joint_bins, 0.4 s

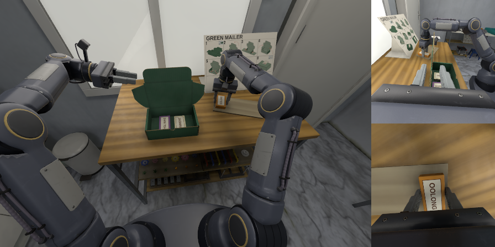R joints 3 42 7 52 -25 88 23, 598 -278 23, 0 0 -100, 33 94 0, 54. L joints -3 32 -15 60 63 98 84, 545 121 218, -2 -97 -24, -100 2 1, 30. Torso joints 273. Base. Camera 51 -11 486, 66 -9 -74, -14 -99 0

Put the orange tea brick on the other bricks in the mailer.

126 128 128 120 128 136 126 111 128 128 128 128 128 128 128 70 128 128 128 128
